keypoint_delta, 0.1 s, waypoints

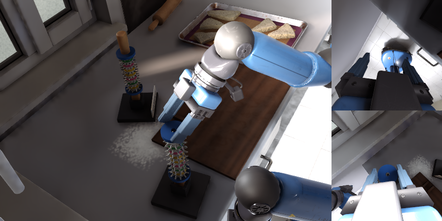R -43 540 468, -61 74 -28, -41 0 91, 56. L 104 736 293, 0 100 0, 14 0 99, 94. Base. Camera 818, -7 72 69, 99 10 0

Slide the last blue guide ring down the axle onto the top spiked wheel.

R499504500497501509505501491 L500500500 B500500500
